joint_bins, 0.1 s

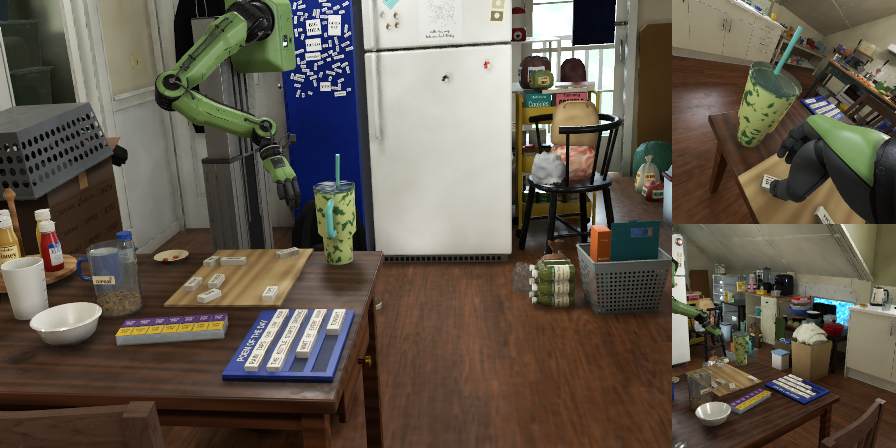R joints -41 52 115 -56 92, 290 -420 148, 6 6 -100, 67 -75 -1, 33, tips 15 23 125, 24 71 125, 7 70 126, -10 40 66. Torso joints 857. Base. Camera 1135 -2196 653, -36 89 -28, 93 35 -7

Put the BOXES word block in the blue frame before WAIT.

133 121 110 144 109 88 128 128 128 128 128 128 128 128 128 128 128 128 128 128 128 128
